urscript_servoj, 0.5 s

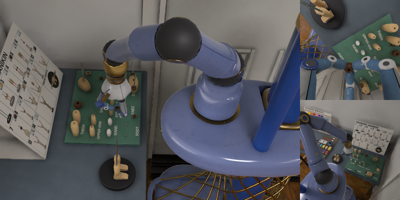R joints -54 43 -69 136 64 45 -1, 374 -22 171, 1 0 -100, 49 -87 0, 13, tips 0 -17 132, 11 7 132, -12 7 132. Torso joints 590. Base. Camera 315 808 1160, -4 -66 -75, -100 1 5
servoj([-0.9506, 0.7553, -1.1970, 2.3785, 1.1127, 0.7931, -0.0162])
rq_move(232)
set_thumb([0.000, -0.017, 0.132])
set_index([0.011, 0.007, 0.132])
set_middle([-0.012, 0.007, 0.132])
set_torso([0.590])
set_base([0.000, 0.000, 0.0000])

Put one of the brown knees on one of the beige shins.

servoj([-1.3860, 0.7725, -1.3560, 2.3259, 1.0304, 0.9420, 0.5698])
rq_move(255)
set_thumb([0.000, -0.013, 0.130])
set_index([0.005, 0.003, 0.128])
set_middle([-0.006, 0.004, 0.128])
set_base([0.000, 0.000, -0.0001])
